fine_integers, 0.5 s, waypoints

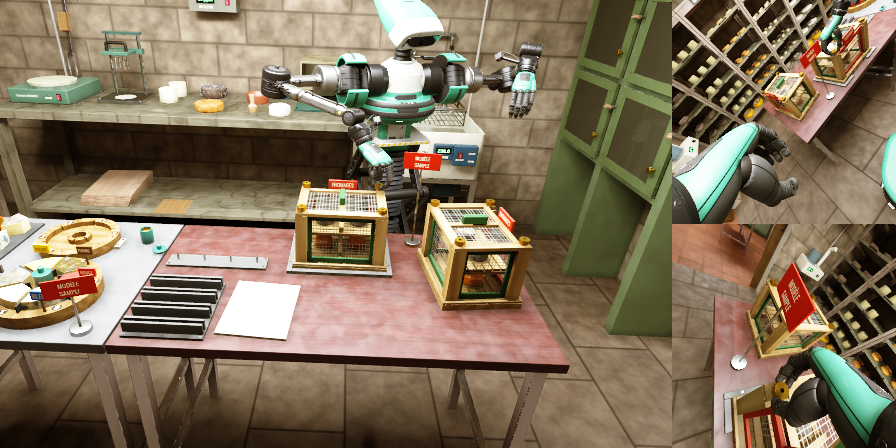R 452 -238 210, 0 0 -100, 85 53 0, 19, tips 16 30 124, 24 64 125, 6 64 124, -10 43 56, -22 41 51. L 323 306 384, 0 0 -100, -79 61 0, 32, tips 15 -24 124, 21 -70 125, 4 -70 125, -13 -71 122, -28 -73 109. Base. Camera 1677 -761 766, -84 27 -47, 28 96 3
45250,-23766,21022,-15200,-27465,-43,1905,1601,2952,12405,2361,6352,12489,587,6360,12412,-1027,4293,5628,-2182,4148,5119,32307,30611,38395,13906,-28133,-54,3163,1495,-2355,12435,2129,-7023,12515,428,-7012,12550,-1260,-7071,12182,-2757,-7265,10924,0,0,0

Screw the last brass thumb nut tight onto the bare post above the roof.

45279,-23650,20957,-21504,-22949,-75,451,1727,4206,12075,2257,5777,12327,583,5853,12209,-1040,4322,5614,-2108,4059,5180,32311,30652,38377,13904,-28131,-50,3159,1482,-2367,12434,2127,-7095,12502,431,-7018,12547,-1255,-7046,12175,-2775,-7198,10916,-4,1,-4
